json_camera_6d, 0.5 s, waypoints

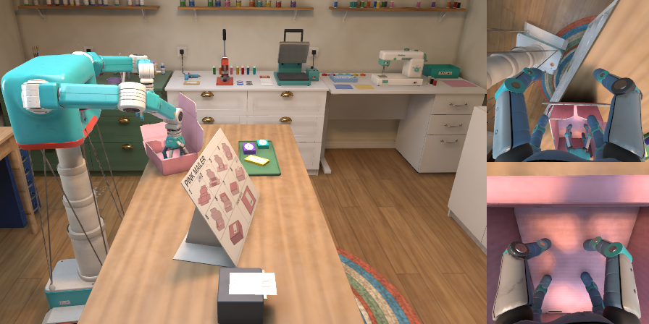R -295 -2 1754, 0 90 44, -96 -13 25, 66, tips 0 -41 123, 38 0 122, 0 39 122, -48 0 122. L -455 -221 1911, -3 93 35, 29 -33 90, 99, tips 0 56 123, 56 0 123, 0 -56 123, -56 0 123. Base. Camera 773, 1 -90 -43
{"right": {"position": [-0.295, -0.002, 1.754], "rotation": [-0.281, 0.419, -0.863, -0.960, -0.127, 0.251], "gripper": 0.066, "thumb": [0.000, -0.041, 0.123], "index": [0.038, 0.000, 0.122], "middle": [0.000, 0.039, 0.122], "ring": [-0.048, 0.000, 0.122]}, "left": {"position": [-0.455, -0.221, 1.911], "rotation": [-0.956, -0.133, 0.263, 0.293, -0.329, 0.898], "gripper": 0.099, "thumb": [0.000, 0.056, 0.123], "index": [0.056, 0.000, 0.123], "middle": [0.000, -0.056, 0.123], "ring": [-0.056, 0.000, 0.123]}, "base": [0.000, 0.000, 0.000]}

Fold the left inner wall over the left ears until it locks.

{"right": {"position": [-0.298, 0.011, 1.754], "rotation": [-0.281, 0.404, -0.870, -0.959, -0.140, 0.245], "gripper": 0.076, "thumb": [0.000, -0.046, 0.123], "index": [0.045, 0.000, 0.123], "middle": [0.000, 0.044, 0.123], "ring": [-0.045, 0.000, 0.123]}, "left": {"position": [-0.447, -0.197, 1.953], "rotation": [-0.959, -0.127, 0.254, 0.284, -0.411, 0.866], "gripper": 0.099, "thumb": [0.000, 0.057, 0.123], "index": [0.057, 0.000, 0.123], "middle": [0.000, -0.056, 0.123], "ring": [-0.056, 0.000, 0.124]}, "base": [0.000, 0.000, 0.000]}
